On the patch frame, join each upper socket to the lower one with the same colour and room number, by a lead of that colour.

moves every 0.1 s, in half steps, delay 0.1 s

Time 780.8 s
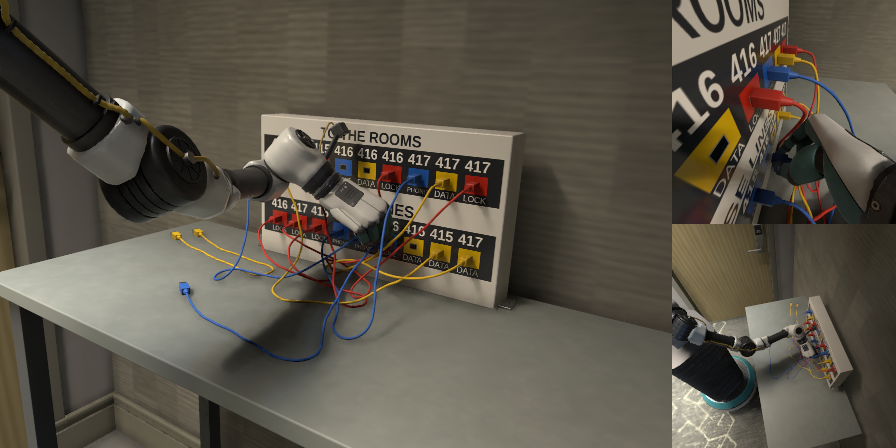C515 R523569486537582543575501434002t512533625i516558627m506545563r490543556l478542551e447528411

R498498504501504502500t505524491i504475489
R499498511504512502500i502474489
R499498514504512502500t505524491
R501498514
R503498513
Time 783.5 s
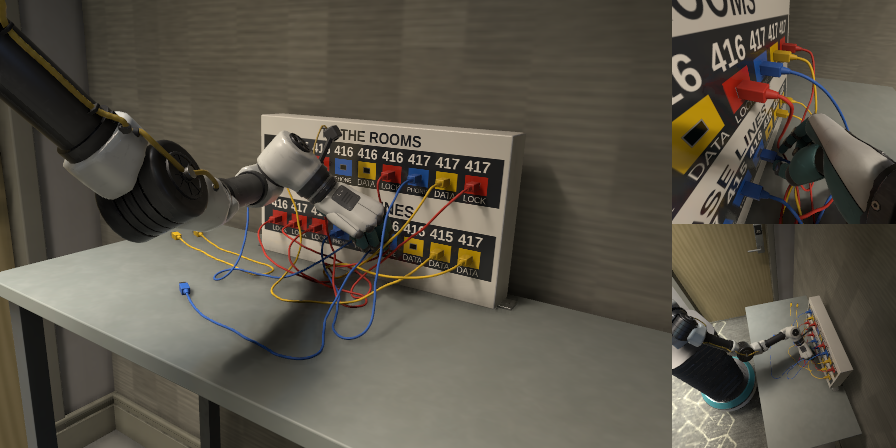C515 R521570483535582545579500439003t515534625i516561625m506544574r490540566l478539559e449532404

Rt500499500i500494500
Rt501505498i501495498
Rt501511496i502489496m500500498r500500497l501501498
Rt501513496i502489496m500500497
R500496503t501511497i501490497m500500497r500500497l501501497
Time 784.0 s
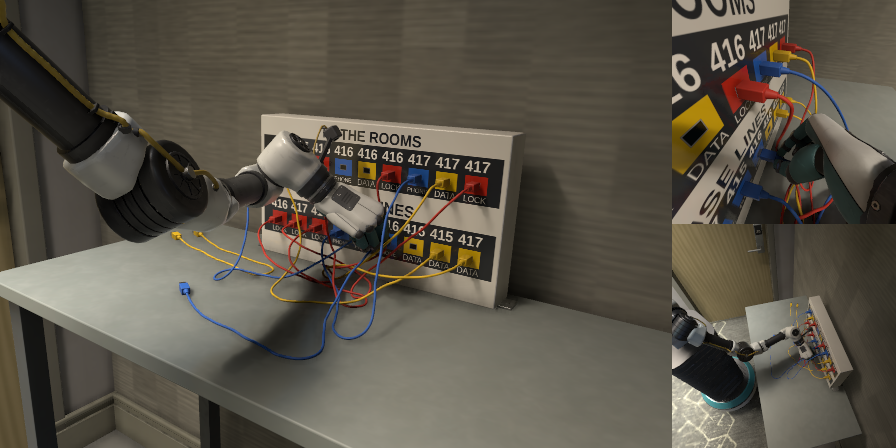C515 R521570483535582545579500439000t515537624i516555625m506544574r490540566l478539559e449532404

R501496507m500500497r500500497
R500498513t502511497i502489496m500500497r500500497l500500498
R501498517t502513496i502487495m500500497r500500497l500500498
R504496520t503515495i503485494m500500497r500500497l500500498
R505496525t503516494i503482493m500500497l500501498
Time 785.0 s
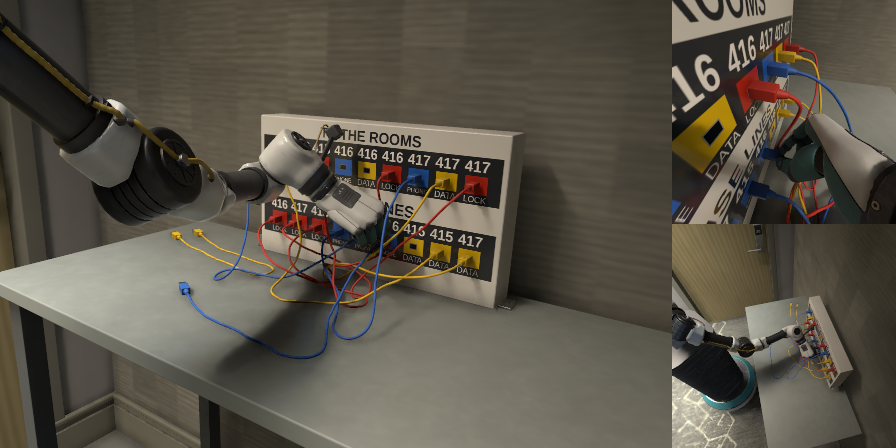C515 R521569485535583543578499438000t513541623i516558626m507544565r490541558l478541552e447529410

hold
Rt504515494i504480492
Rt504516494i504479492m500500499r499501499
R507500518t504517493i504477491l500501499
R508500509
R507500505m500501498r500500499
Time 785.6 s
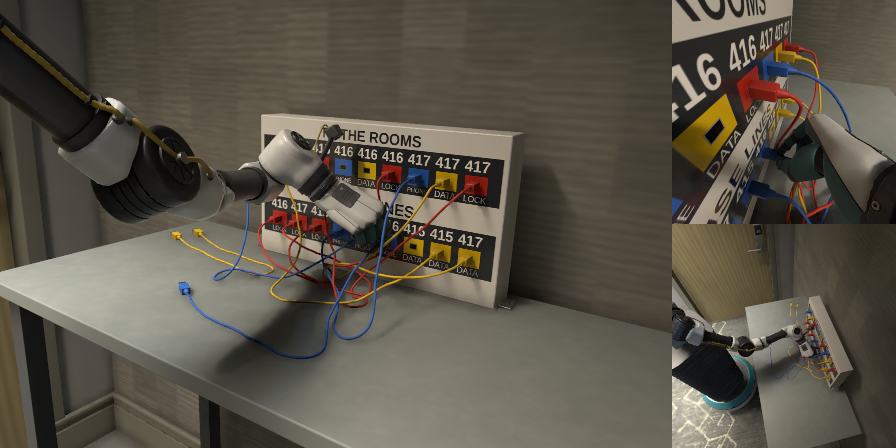C515 R521570485535583543578499437000t514542623i517558626m507544565r490543557l478541552e447529411

R503498500
R500498500t502513496i501484494m500500499
R500498500t501508498i500490497m500500502r500500501l501499501
R500498500t501507498i500492497m500499504r500499502l501499502
Rm500499504r500499503l501499503
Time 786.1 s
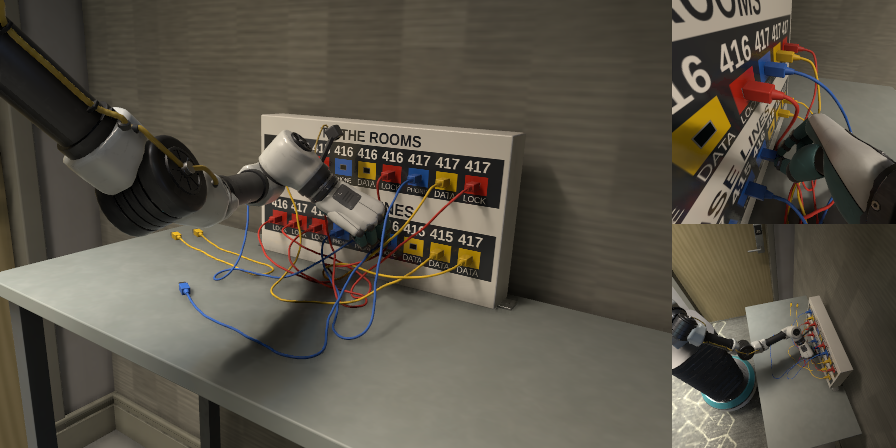C515 R522570484535582545579500439000t515539624i517556626m507545563r490543557l478542552e448531406

hold
Rm500500502r500499502l500499502
hold
R499496498t501506498i501493498m500500502r500500502
R499492498t501499499i500501499m500500503r500500502l501500502
R497486497t500490500i498509500m500500505r500499505l500500503
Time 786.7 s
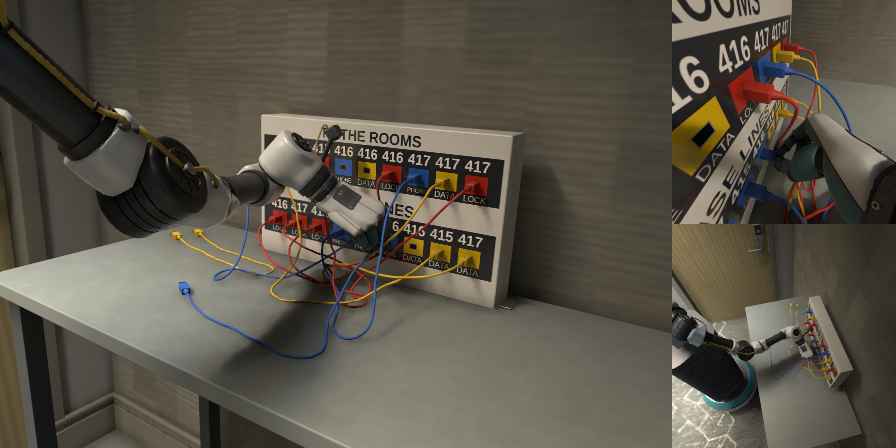C515 R522570484535582545579500439000t515538624i517556626m507544568r490541561l478540555e448531406

R495478497t500488500i498512500m500500505r500499505
R493476495t500488500i498512500m500500502r500499503l500500502
R493480495t500494500i499506500m500500502r500500501
R496486495i500502500
Rl501500501
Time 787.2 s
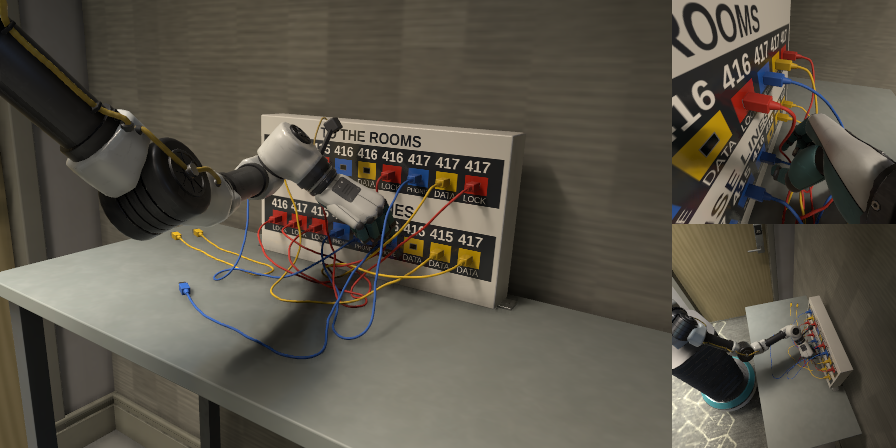C515 R521566484535582545579500439015t515526624i515568625m507544573r490540566l478540558e450531404

hold
Rl500499501
hold
R493496495
R484494480
R473492460l501500500
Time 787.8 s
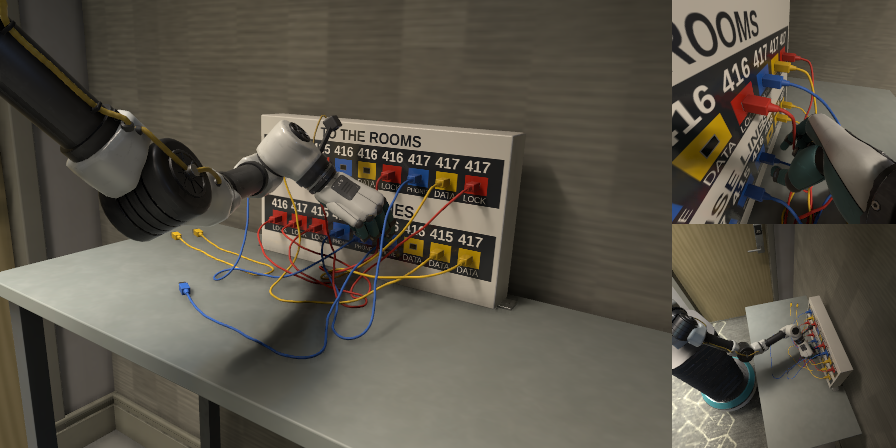C515 R520565483535582545579500439016t515525624i515568625m507544575r490540566l478539560e450531404

R461488439
R451484427
R434482422500496500500
R422484427497490500500
R406494445497476500500
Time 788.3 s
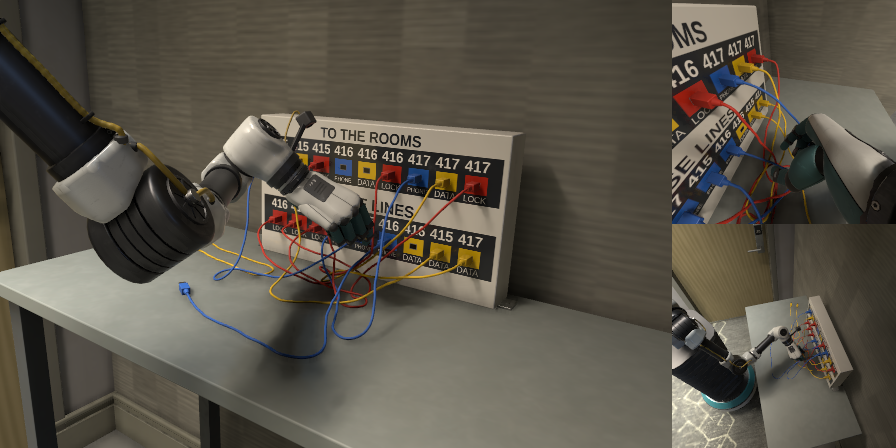C515 R508563467534582546580500440016t515525624i515568625m507544575r490540566l479539560e455536385

R395504469497464500500
R390514489498454501500
R390518501497450503500
R391522509500448503500
R392526516500448503500
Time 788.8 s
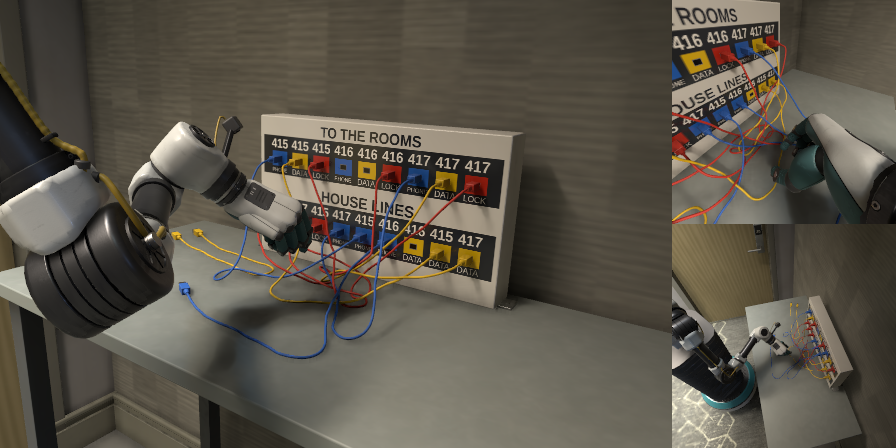C515 R482565462516583553596499472016t515525624i515568625m507544575r490540566l479539560e450542366

R393530520501446502500
R395532523503446503500
R397534522504446502500
R400532522504448502500
R410532522504454499500
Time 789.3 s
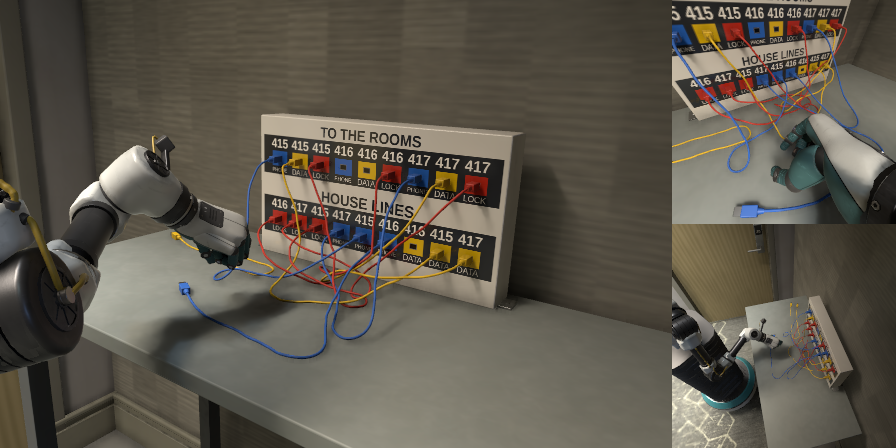C515 R454574467490582556598501517016t515525624i515568625m507544575r490540566l479539560e432549357

R425528519504462499500
R448522512503474500500
R469514507501486502500
R483508504501492502500
R488504502500494500500
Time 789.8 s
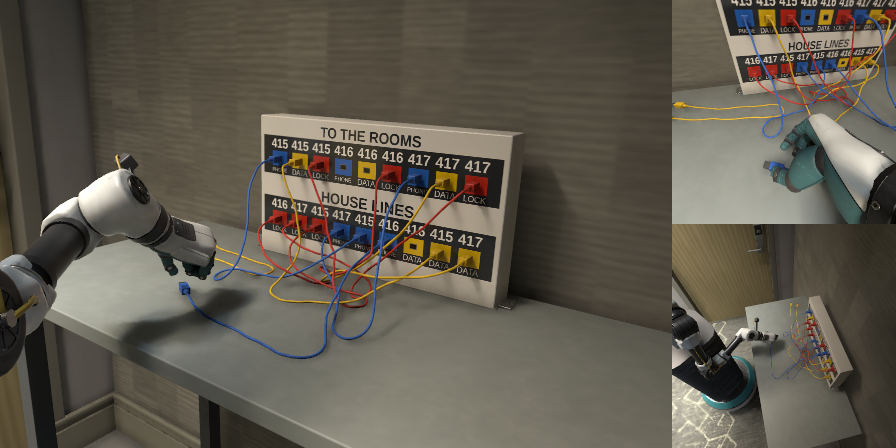C515 R439580470476581553591500541016t515525624i515568625m507544575r490540566l479539560e421552355

R493502501500496500500
hold
hold
R498498501
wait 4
R497498503
hold
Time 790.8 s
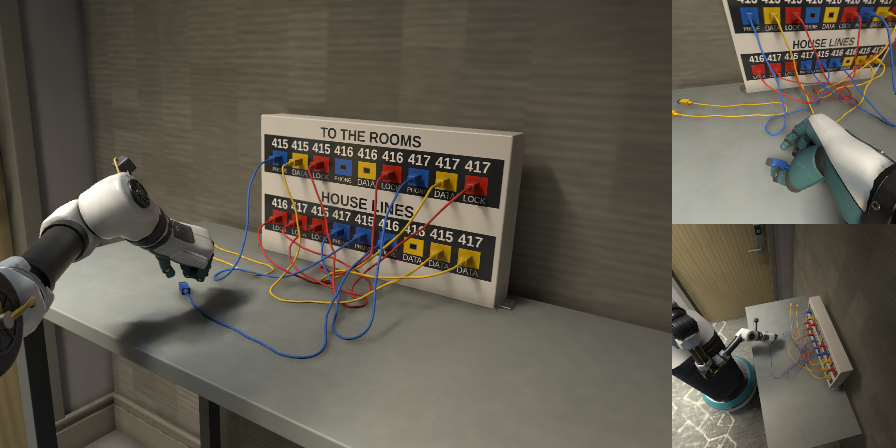C515 R438580470475581553590500543016t515525624i515568625m507544575r490540566l479539560e420552354

R497498503
hold
R498498501
hold
R498500501
R500516500505498503500
R502532499509496505500
R502536499
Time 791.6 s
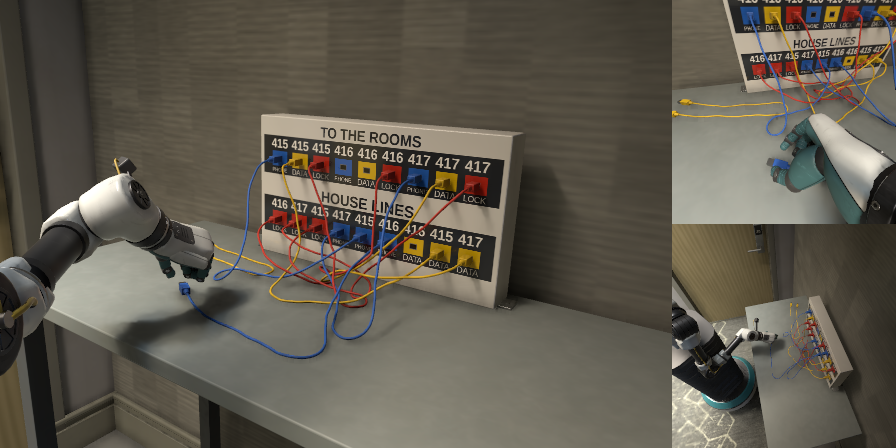C515 R438581471474580554590500543016t515525624i515568625m507544575r490540566l479539560e420552354

R500528500
R497516500
hold
hold
hold
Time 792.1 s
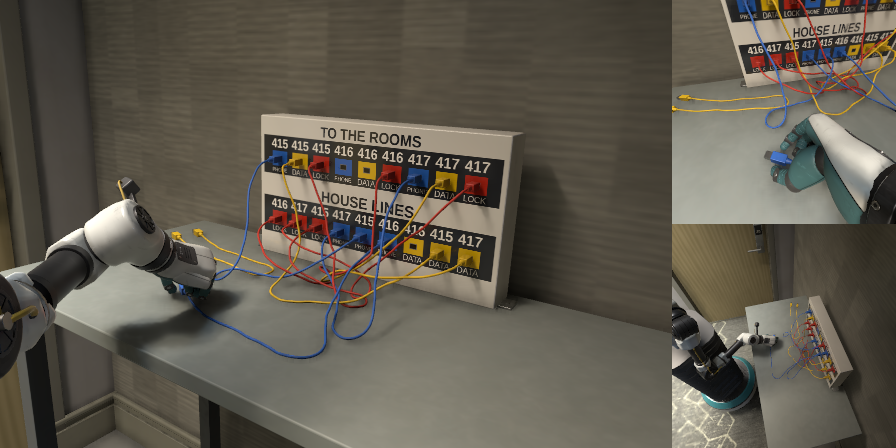C515 R439588471472578556590500545015t515526624i515568625m507544575r490540566l479539560e421551352

Rt500505500i500495500
hold
Ri500495500
Rt499504500i500495500
Rt500504500i501495500
Ri501494500
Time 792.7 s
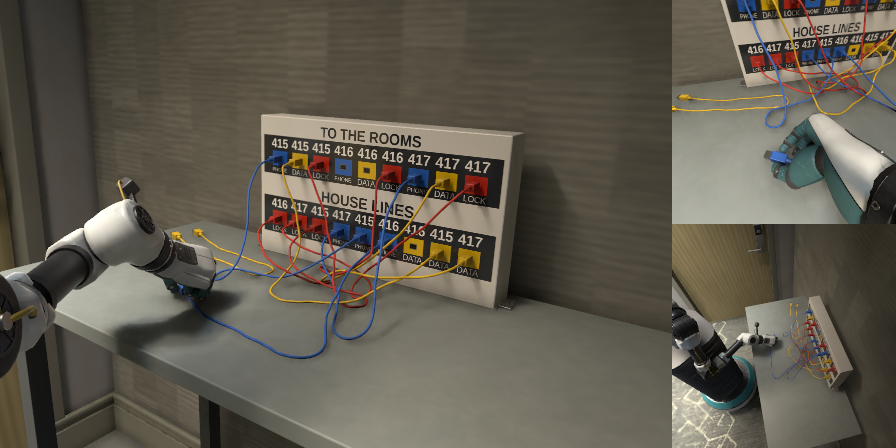C515 R439588470472578556590500545008t516531624i515563626m507544575r490540566l479539560e421551352

Rt500504500i501494500
Rt500504499i501495499m499500499
Rt501512496i502489495m500500497r500501498l500500498
Rt501515495i502487494r500500497
R498494501t500509497i501492497m500500497l501500497
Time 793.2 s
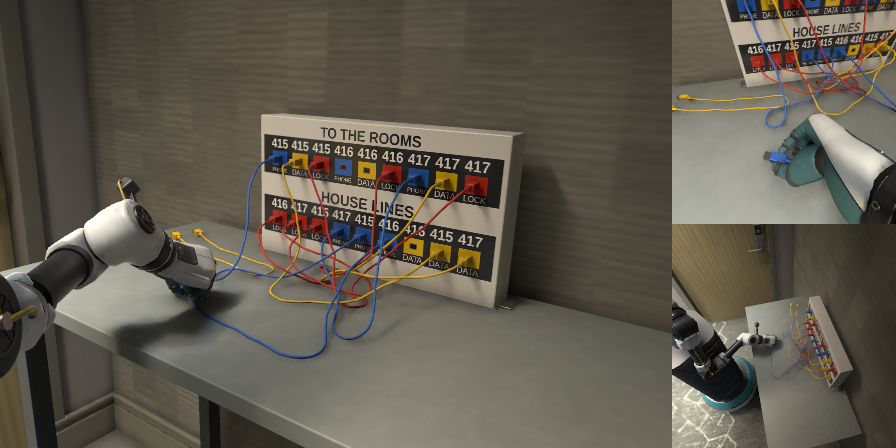C515 R439588470472578556590500545003t516533625i516558626m506544574r490540566l479539559e421551352

R500468503502502499500m500500497r500500497
R507438505500504500500m500500497r500500497l501501497
R522414511499516498500m500500497
R538406515496526498500m500500497r500500497l500500498
R552402520495536497500i501491497m500500497l500500498
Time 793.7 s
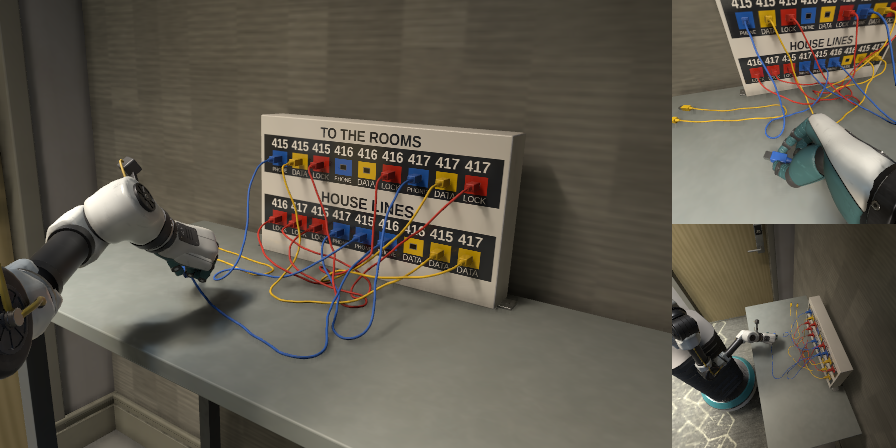C515 R441578471475578557592500540003t515534624i516559625m507544569r490540561l479540555e423551354

R562400522496542495500t501511497i501489496m500500497r500501497l500500498
R566402521496546495500t502513496i502487495m500500497l500501498
R566404521497546497500t502515495i503485494m500500497r500501498l500501498
R568402520497548497500t502517494i503484494
R568404520497548497500t502519493i503482493m500501498r499501499l500501499
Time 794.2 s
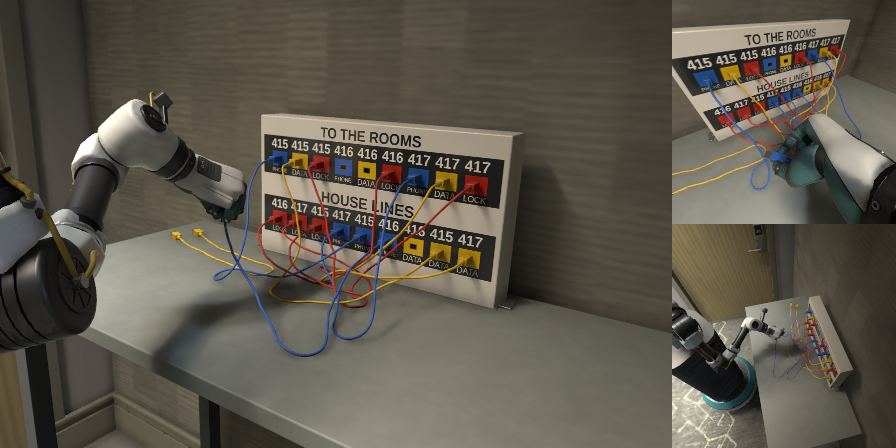C515 R457554476498580559600499506003t516534624i516558625m507544564r490541558l479540552e430550373

R572404522499548498500
R576410524500546500500r499501499l500501499
R582422528500546500500r500501499
R587438535500546500500t501512496i502487495
R592464547501542502500t501507498i501492498r500501499
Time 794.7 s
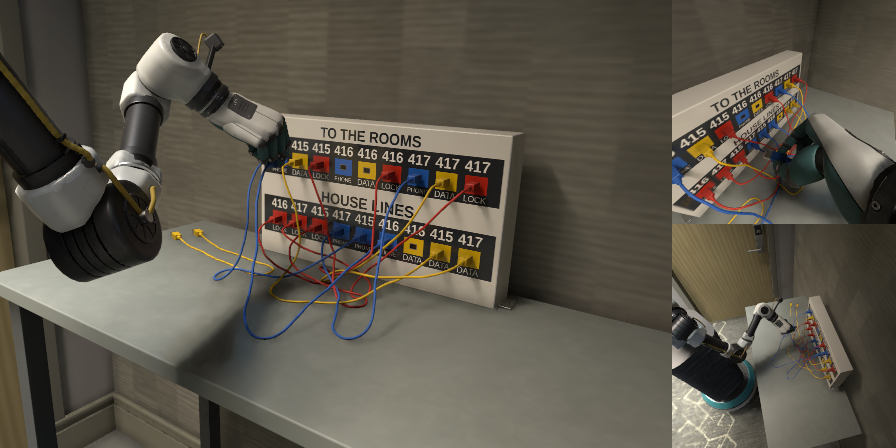C515 R478532482521581555594498466002t516534624i516558625m507545563r490542556l478542551e438541399

R588494555501534502500t501509498i501490497
R570526554501522502500t502512497i502488496r500501500
R547546545t502514496i503486495
R524546529502502499500t502516494i503484494
R510532518t502518494i503482493
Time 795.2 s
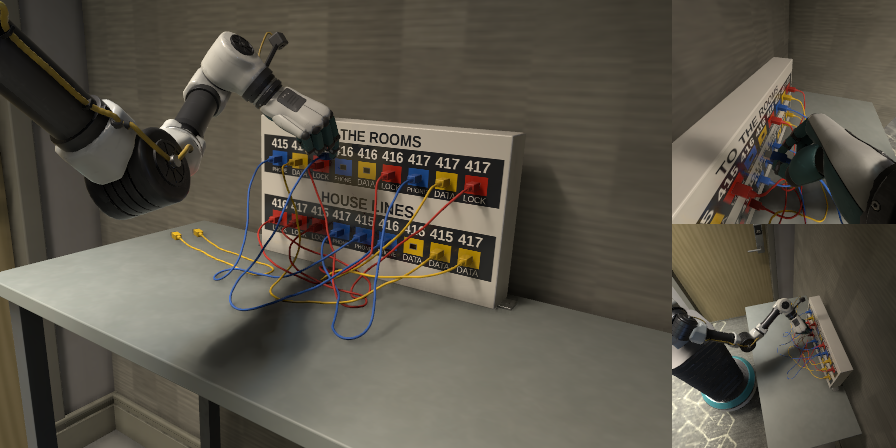C515 R498533494533581548582500443003t516534624i516559625m507545563r490543556l478542551e441529416

R499516508t502518493
R498508504t501512496i501487495
Rt501507498i501492497
hold
hold
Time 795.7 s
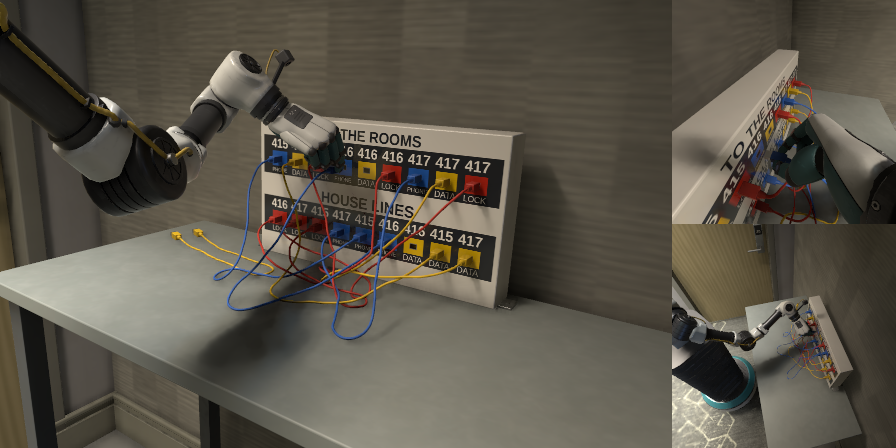C515 R500538497534581548582500443003t516534624i516559625m507545563r490543556l478542551e440529417

hold
hold
R496494495
R497494493
hold
hold
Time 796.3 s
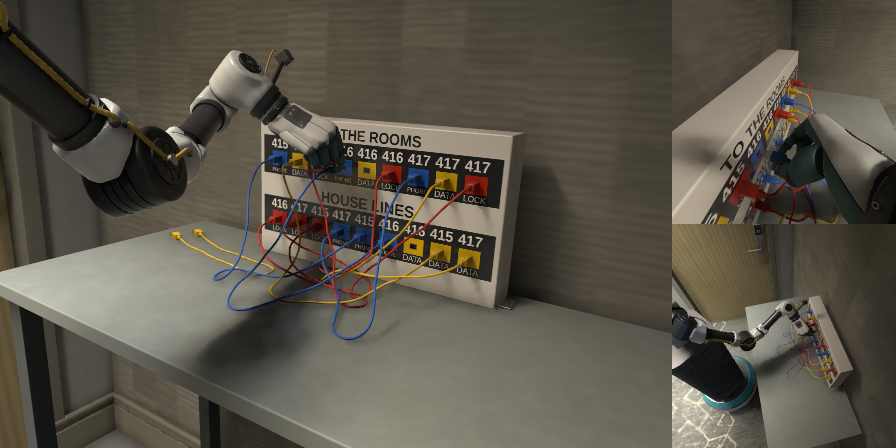C515 R500538497534581548582500443003t516533624i516559625m507545563r490543556l478542551e440529416

hold
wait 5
R499496506
R501498514
R501498514
R501496507
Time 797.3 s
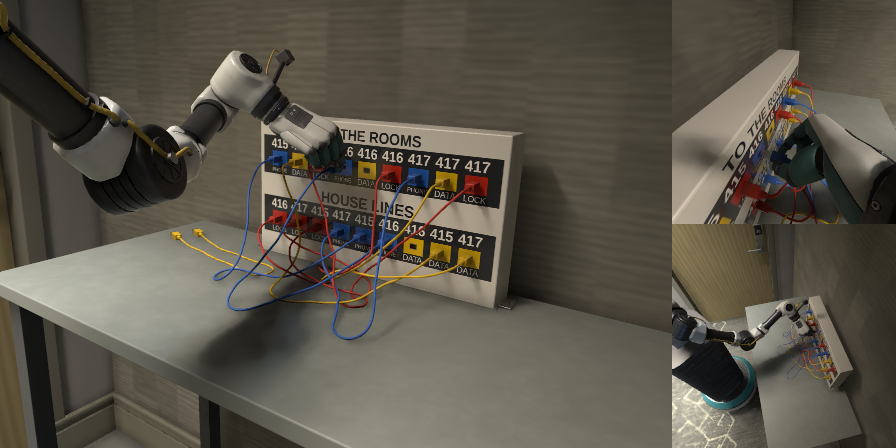C515 R500538498534581548582500443003t516533624i516559625m507545563r490543556l478542551e439528418

R503494503
R501496502
R501496504500502500500
R499494506498504501500
hold
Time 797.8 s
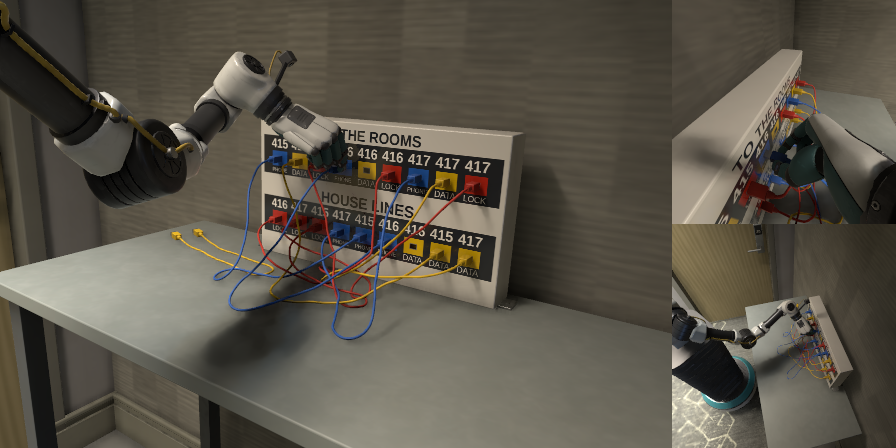C515 R501538500534581548582500443003t516533624i516559625m507545563r490543556l478542551e439527420

Rt500509497i501491497
Rt501511496i502489496
Rt500509497i501491497
Rt500507498i501492498
R500496503499502498500t501510497i502489497
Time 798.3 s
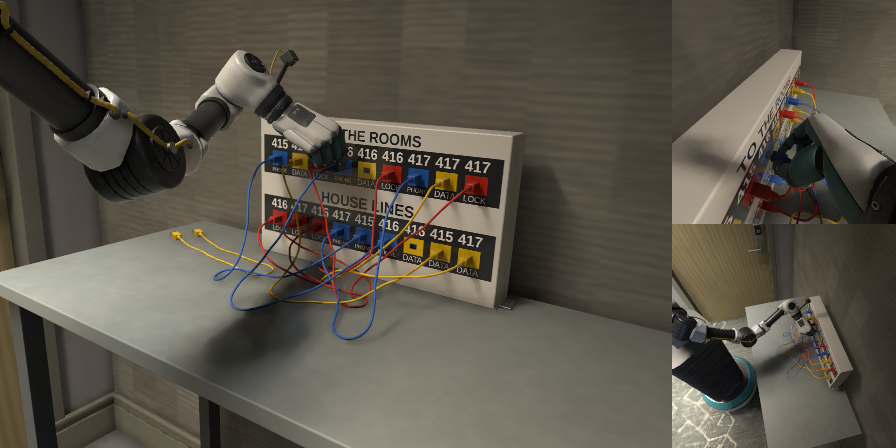C515 R501538501534582547581500442003t516534624i516559625m507545563r490543556l478542551e438525421

R501496507497506500500t501512496i502487495
R502496512497506500500t502510497i502488496
R503496513498504501500t502512496i502487495
R503498513t503514496i503485495
Rt503516495i503483494
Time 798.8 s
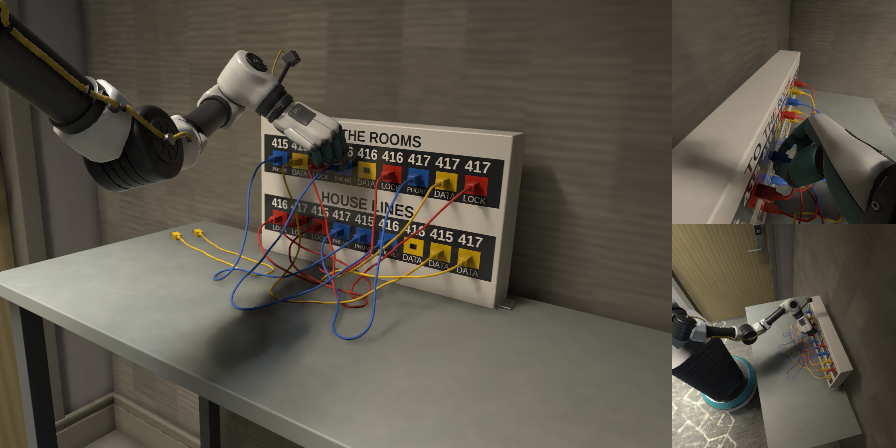C515 R502538502536583544579498439003t515534624i516559625m507545563r490543556l478542551e437522425

Rt504517494i503481492
Ri503480492
hold
Rt503512496i502485495
Rt501504499i501495499
R498498501t500499500i500501500
R494498492t500497500i499503500
R488500482t501496500i500502499
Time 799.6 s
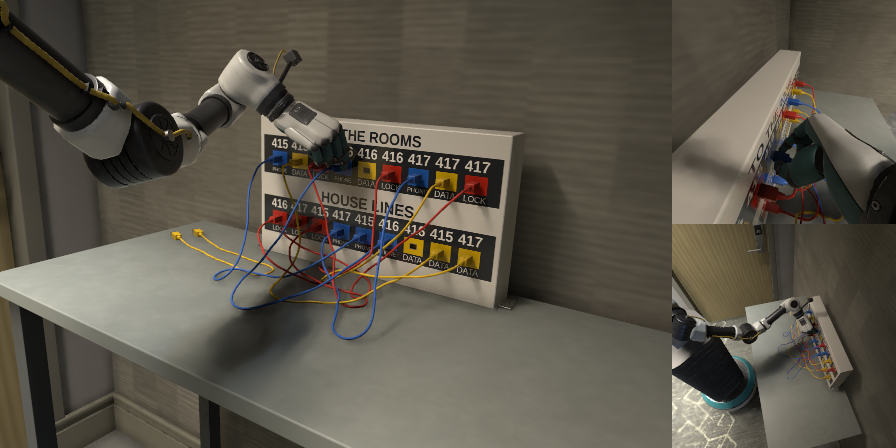C515 R502538502535582544579499439004t514534624i515561626m507545563r490543556l478542551e437522425

R484498474
R483498473t500499500
R488496479t500499500i500501500m500500502r500499502l500499501
Rt500499501m500498507r500498506l501498505
Ri500501501m500499505r500498504l500498504
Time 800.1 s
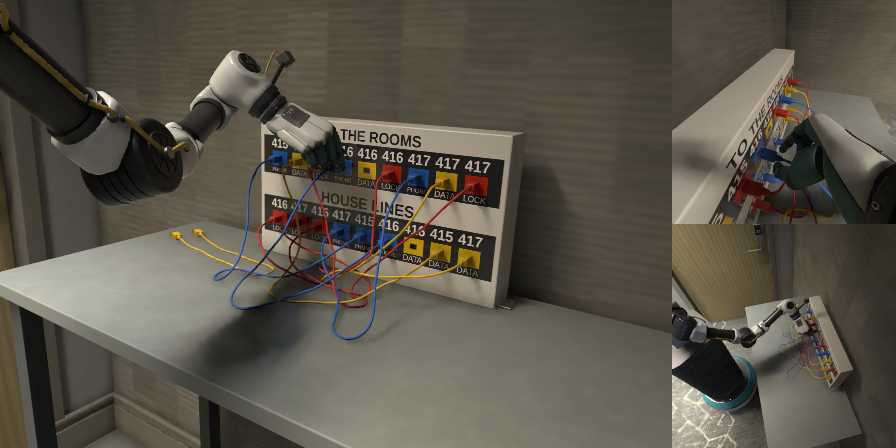C515 R499538498535582544579499439008t514531623i515563625m507545563r490543557l478541551e437527420

Rt501499501m500499507r500499507l501499506
Rt501499500m500500505r500499505
Rm499500505r500499505l501500504
Rr500500502l500500502
Rt500505500i500493500m500500502r500500501
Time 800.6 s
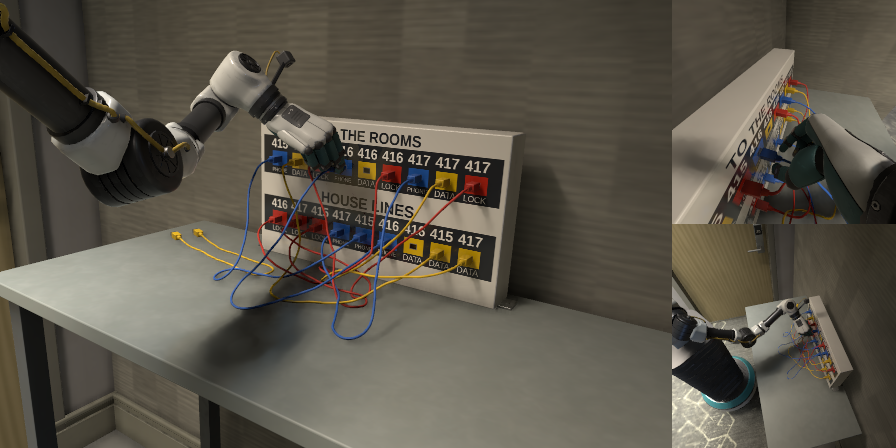C515 R499539498535582544579499439009t515529624i515564626m506544573r490540565l479539558e437527420

Rt500505500
Ri501493499m500500501
Rt500504500i501492499
Rt500504500
Rt500504500
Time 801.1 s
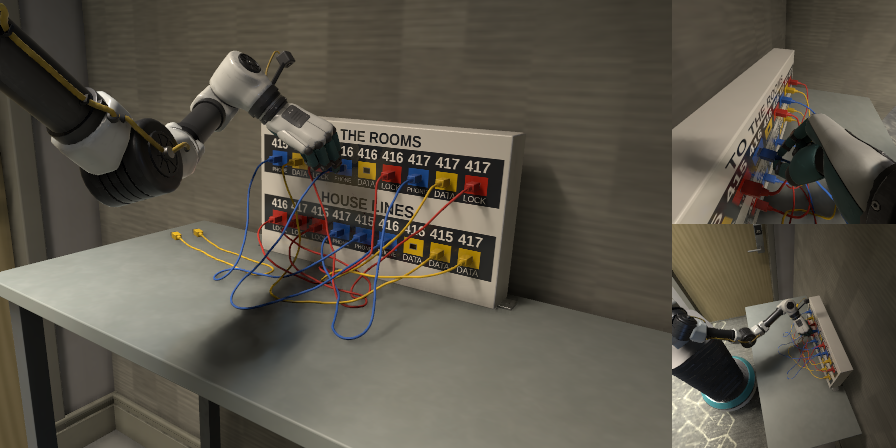C515 R499539498535582544579499439000t515535624i516556626m506544574r490540566l478539559e437527420

Rt500504498i501496498
Rt501511496i502489495m500500497r500500498l501500499
Rt502518493i504482492r500500497l501500497
Rt501514496i502486495m500500497
R498494501t500511497i499488496m500500497r500500497
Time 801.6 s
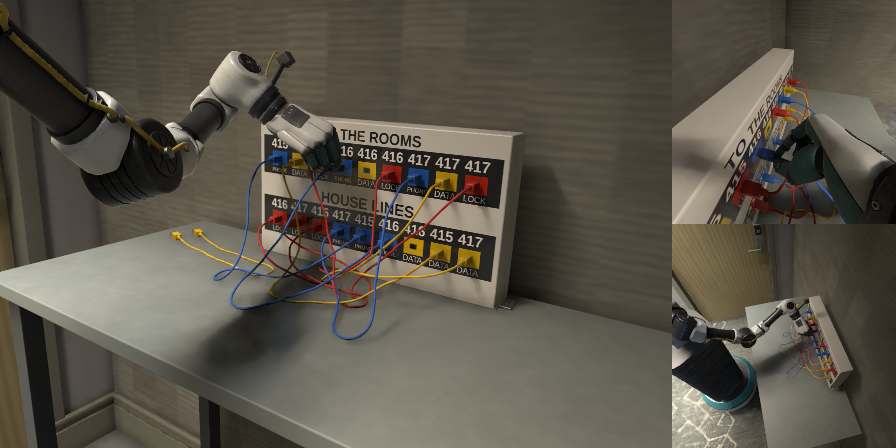C515 R499539497535583543579499438000t517537624i523553625m506544572r490540564l479540557e437527420

R503496513t499511496i495488495m500500497r500500497l500500498
R503500516t501506498i499493497m500500497l500500498
R501500517t502503499i501494498m500500497r500500497l500500498
R504500520r500501498l500501499
R505502525i501493498m500500499r500501499
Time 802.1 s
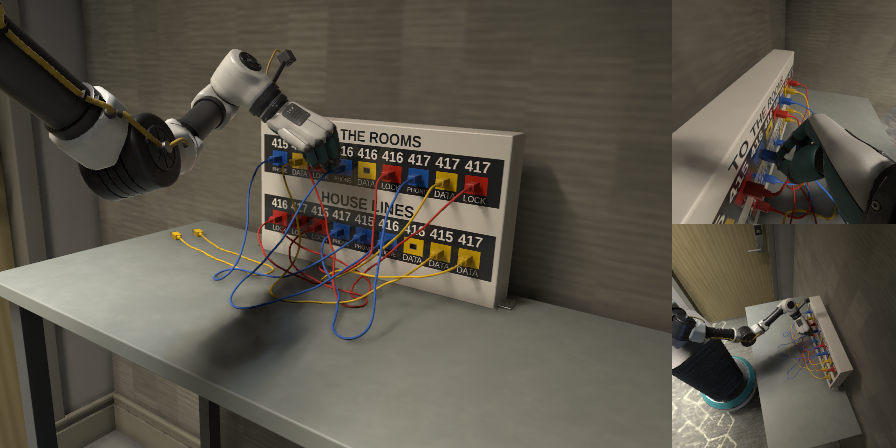C515 R499538498536583543579499438000t514541623i516553625m506544567r490540560l479540554e437525422

R506502529m500500501r500501501l500500501
R508504532m500500502
R507506531
hold
Rr500500501
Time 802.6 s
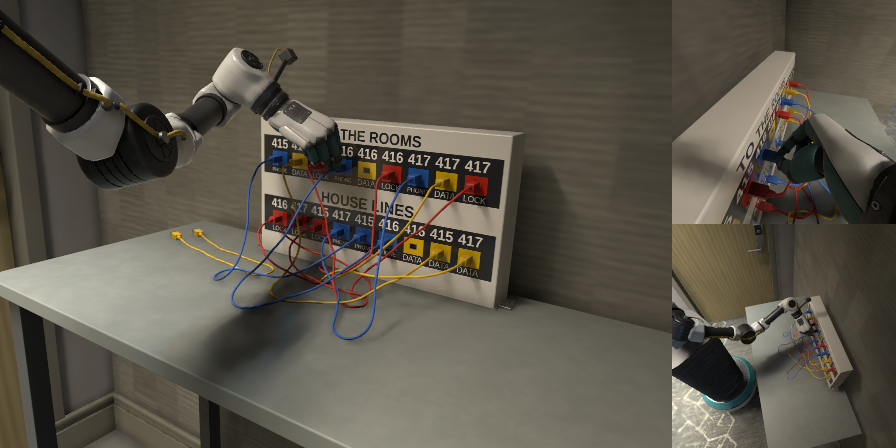C515 R500537500536583543578498438000t514542622i516554626m506544568r490541561l478540555e436523425

hold
hold
R506508513t501500500i501493497m500500501l500500501
R506508501t501494501i500499499m500500502r500500502l500500502
R503508497t501489502i499507499m500500505r500499503l500499504
R499506496t501488502i499511500m500499504r500498503
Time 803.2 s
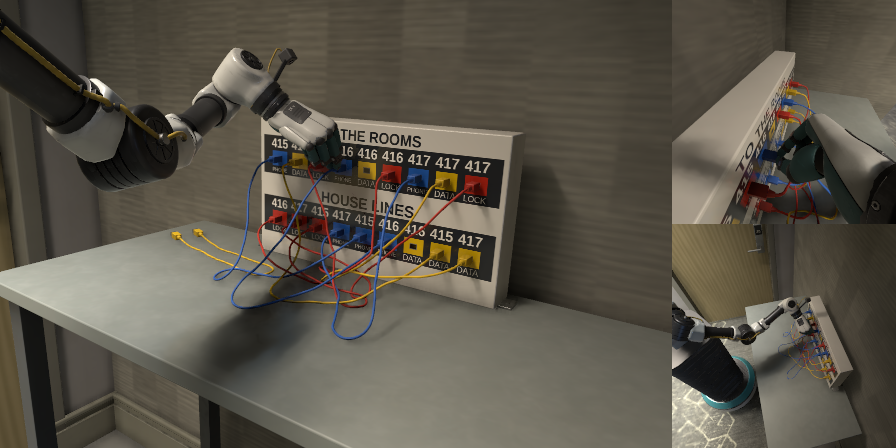C515 R500537499536583543578498438000t514541622i516554625m506544570r490541562l478540556e437524424

Rt501488502i498513501m500500503r500499503
Rt500494501i498513502
Rt500498500i499505500
Ri500500499
Ri500498500
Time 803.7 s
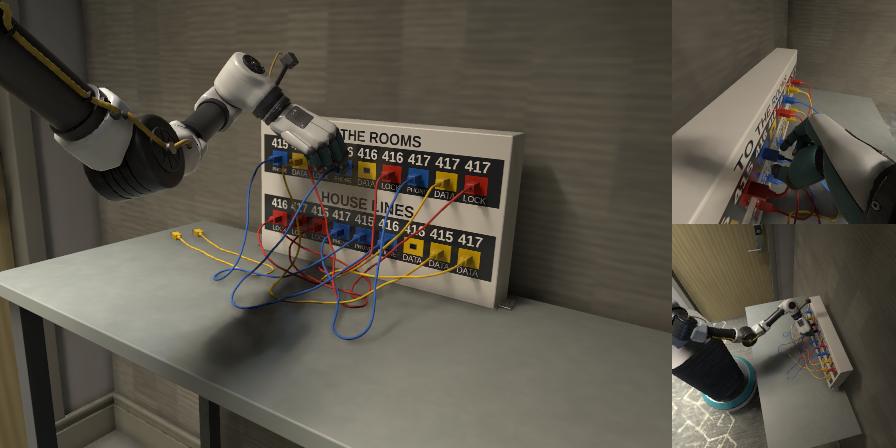C515 R501539500535583544579499439012t515528625i515567626m506544574r491540566l478539559e437525422

Ri500498500
Rt500497500i500502500
Ri500502500
hold
hold
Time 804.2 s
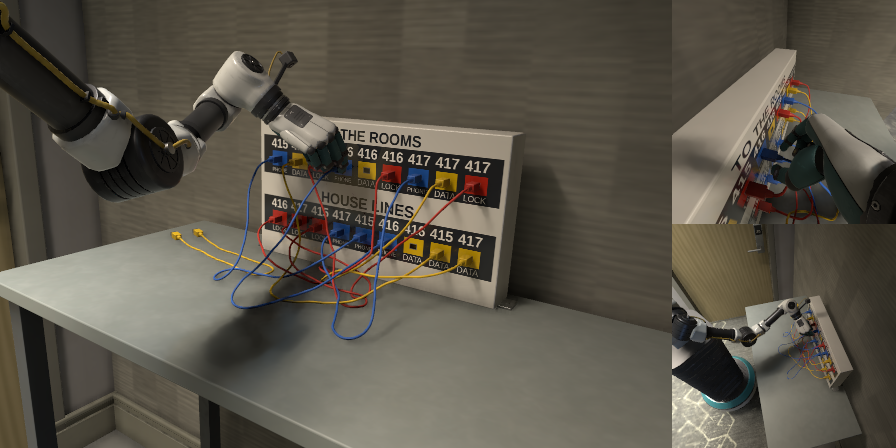C515 R500539499535582544579499439013t515527624i515567625m506544574r491540566l478539559e437525422

R497494497
R497490497
R497488497
R495480497
R493476495
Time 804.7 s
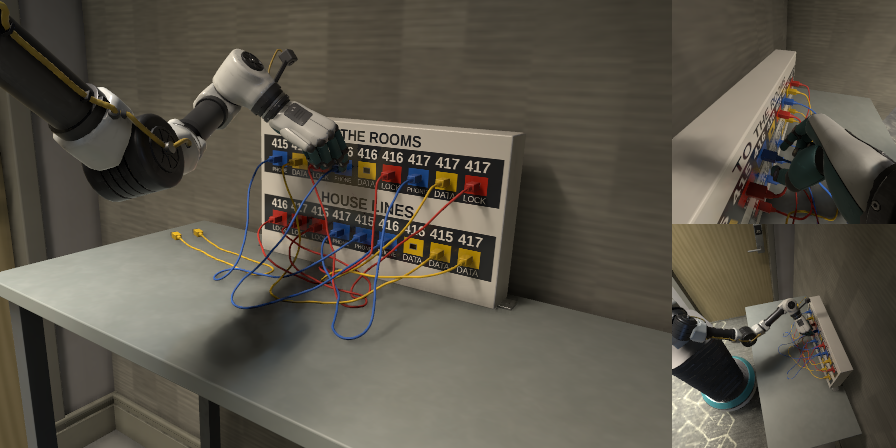C515 R500537499535582544579499439015t515526624i515567625m506544574r491540566l478539559e437525422

R495478494
R495484494
R496490495
hold
hold
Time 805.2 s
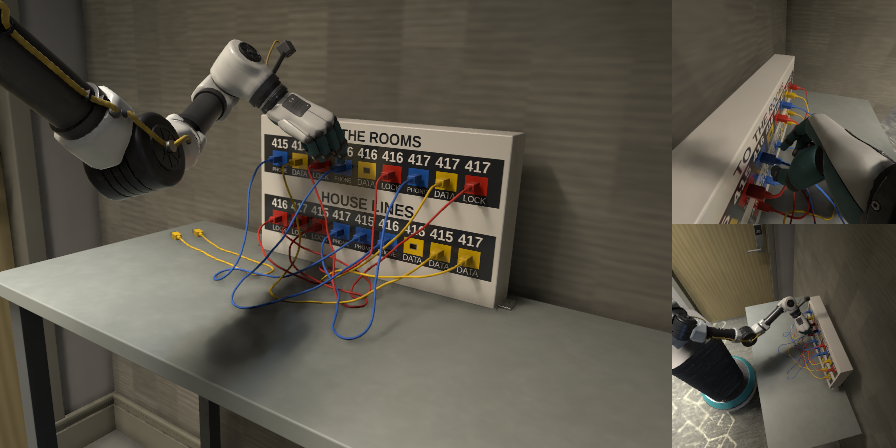C515 R499534498535582544579499439015t515526624i515567625m506544574r491540566l478539559e438525422

R478478492500496500500
R457462488502490499500
R431456507502482499500
R413464532502472499500
R402474554500466497500
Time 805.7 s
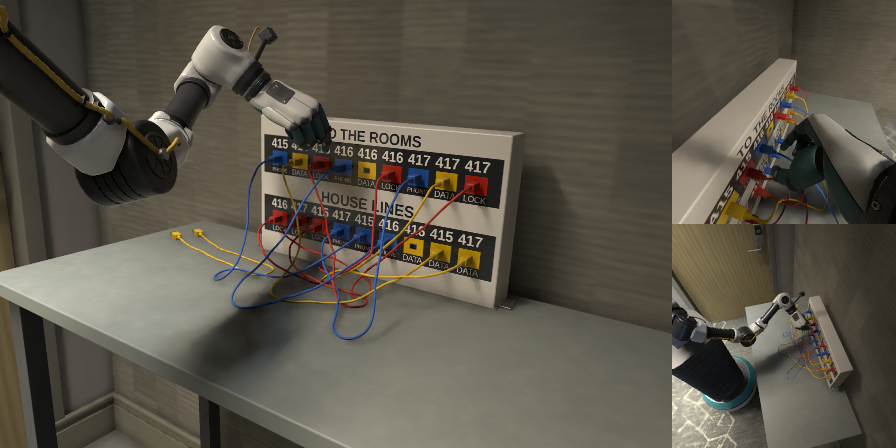C515 R490528499532582548584499446015t515526624i515567625m506544574r491540566l478539559e435527421

R397484560500462497500
R398492562500462497500
R400502561502460499500
R399514559499460498500
R400526558499460498500
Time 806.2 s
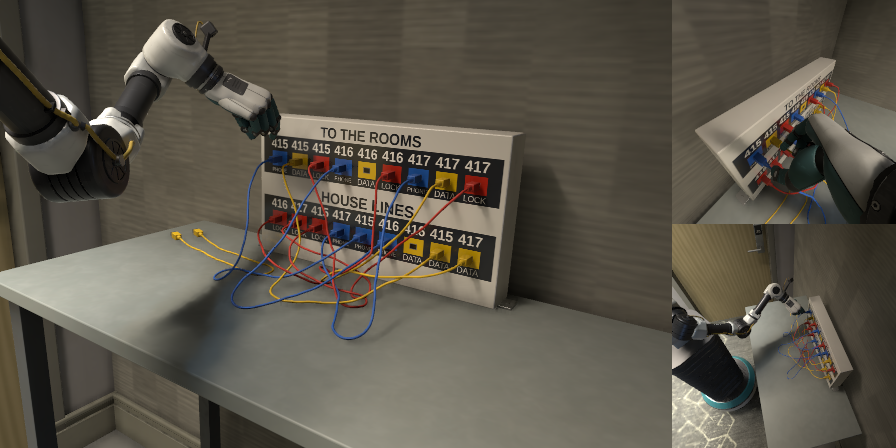C515 R464526516515582556597497477015t515526624i515567625m506544574r491540566l478539559e419528426

R406544556499458498500
R414562549499458498500
R422578543497460500500
R427586536496460498500
R430590534497462500500
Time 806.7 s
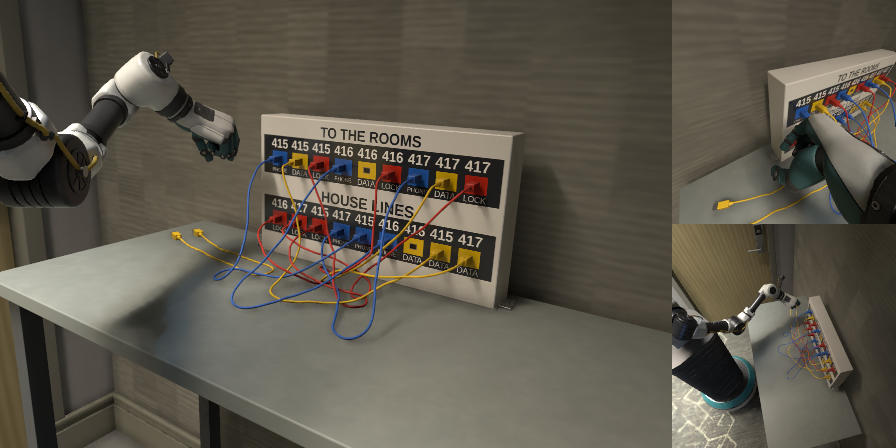C515 R441542529497583555599496512015t515526624i515567625m506544574r491540566l478539559e407531425

R433594531497462500500
R433596529497462500500
R436592526499462498500
R441586522498464501500
R450574518500470503500
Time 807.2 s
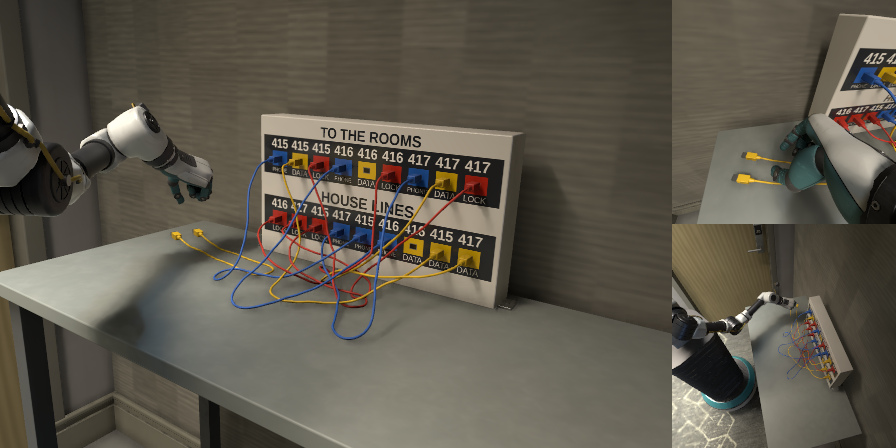C515 R423566537480585549589495545015t515526624i515567625m506544574r491540566l478539559e402533422

R463554512501478502500
R474536506501484502500
R487516503
R494504499500496500500
hold
